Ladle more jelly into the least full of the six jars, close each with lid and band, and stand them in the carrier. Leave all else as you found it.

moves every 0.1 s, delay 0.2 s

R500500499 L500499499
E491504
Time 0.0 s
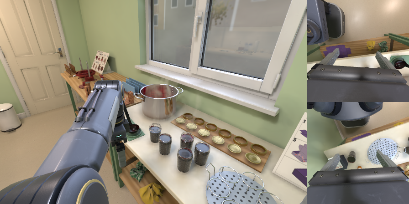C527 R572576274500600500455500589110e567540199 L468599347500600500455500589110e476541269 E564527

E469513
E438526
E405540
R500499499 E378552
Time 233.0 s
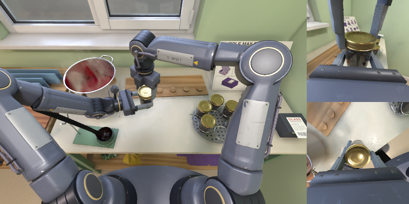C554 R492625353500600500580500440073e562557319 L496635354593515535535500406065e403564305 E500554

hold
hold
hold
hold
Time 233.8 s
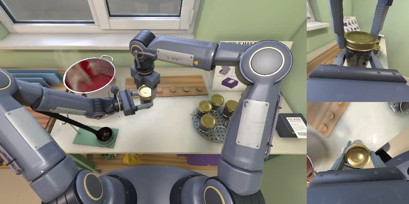C554 R492625353500600500578500437073e562556319 L496635354592515535536500407064e403564305 E500554

hold
R500499499500504500500 L500498500
R500499499500513500500
R500499499500521500500
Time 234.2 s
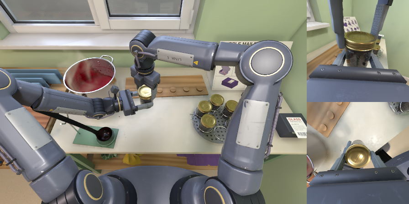C554 R492625353500600500578500437073e562556319 L496635354592515535536500407064e403564305 E500554

R500499498500517501500
hold
hold
hold
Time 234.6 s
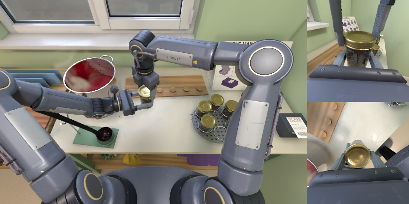C554 R492625353501600500566499425073e561555318 L495635354593515534534500406063e403564305 E500554

L501498501501496500533
hold
hold
hold
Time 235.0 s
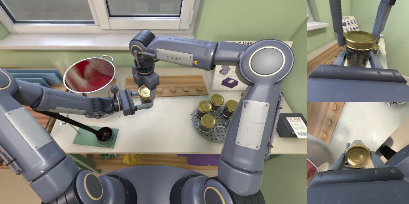C554 R492625353500600500565500424073e561555318 L495635354593515534534500406063e403564305 E500554

R499499499500504501500
L500499500500497500500
hold
hold
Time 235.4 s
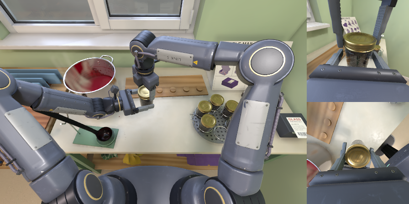C554 R492625353499600500562500422073e561555318 L496635355592515536536500407094e403564305 E500554

R510497502500494500500
R526495508500485500500
R542494510501477500500
R550494506501470500500e538503490
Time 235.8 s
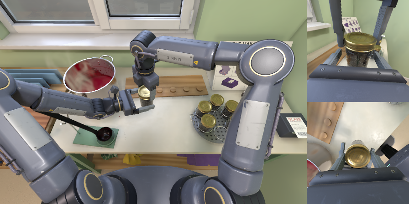C554 R493625353500600500565500424073e562555318 L496635355592515537538500407096e403564305 E500554

R554495498500466500500
R556495489500464500500
R555496483500464500500
R555497480500464499500
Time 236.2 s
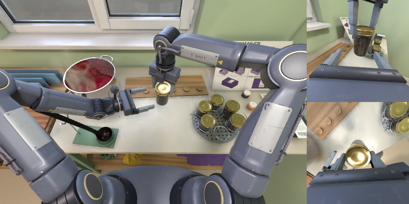C554 R513623356499600500590501457073e578555313 L496635355592515537538500407096e403564305 E500554

R555499479500463499500e537497463
R555500479500463500500
R555503479500464500500
R555505478500463499500
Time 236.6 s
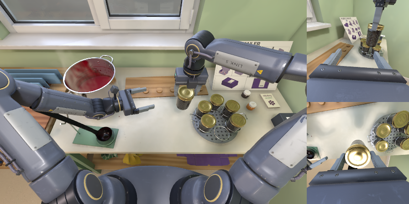C554 R537623349500600500600500510073e595553298 L496635355592515537538500407096e403564305 E500554

R553507479500464499500e523503460
R552509479500464500500e524509462
R552514479500464500500e524514464
R551518479500464500500e524519467
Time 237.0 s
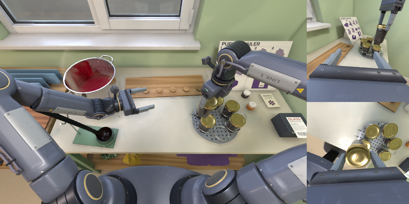C554 R560626341500600501580500560073e607553279 L495635355592515537538500407096e403564305 E500554

R545520482499467500500
R536520486499472499500
R524516490500480499500
R510506495500491500500
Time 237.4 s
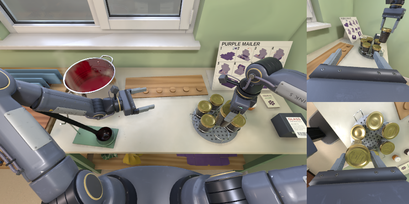C554 R581634333499600500540500592073e617560265 L495635355592515537538500407096e403564305 E500554

hold
hold
hold
R499498499
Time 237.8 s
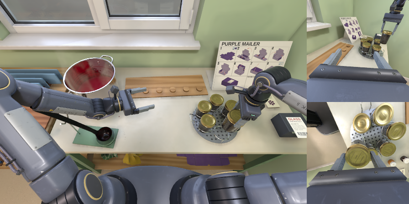C554 R588638331500600500522500597073e621565261 L495635355592515537538500407096e403564305 E500554

hold
R498498499 L499500498
hold
R499498499
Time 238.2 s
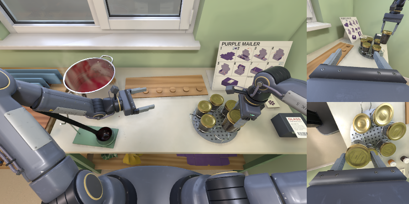C554 R588638331500600500523500597073e621565261 L495635355592515537538500407096e403564305 E500554

hold
hold
hold
R501510499
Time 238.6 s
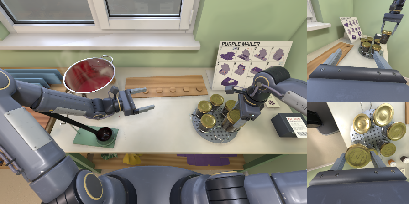C554 R587638331500600500523500597073e621565262 L495635355592515537538500407096e403564305 E500554

R502523498
R501533498
R500536499
R499534499
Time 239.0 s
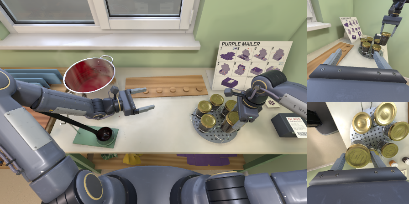C554 R588642331500600500523500597073e622567263 L495635355592515537538500407096e403564305 E500554

R499530499
R499525499e508518509
R499519499
R499512499
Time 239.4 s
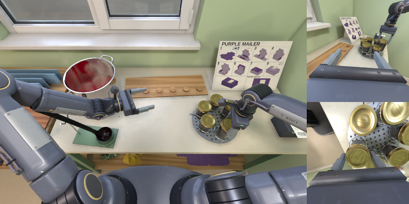C554 R588660331500600500523500597073e625574267 L495635355591515537538500407096e403564305 E500554

R499506499
R499502499
hold
hold
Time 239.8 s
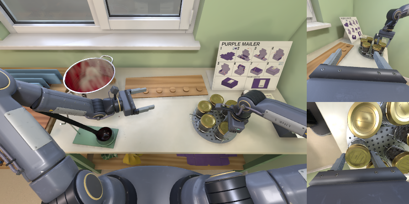C554 R588666331500600500523500597073e627579270 L495635355592515537538500407096e402564305 E500554

R500502499500500501510
R500502499501500501509
hold
hold
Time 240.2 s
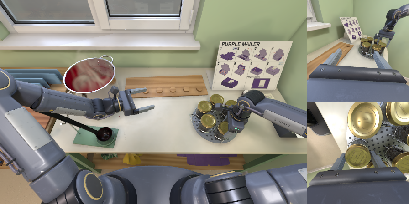C554 R588666331500600500523500597073e627579270 L495635355592515537538500407096e403564305 E500554

R499497498500500500500
R499486498
R500473498
R500466493
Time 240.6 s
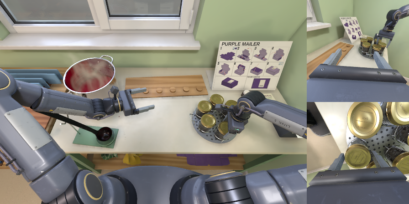C554 R588667331500600500523500597082e628579270 L495635355592515537538500407096e403564305 E500554

R499461486e490478477
R499458477
R500457471
R500463471
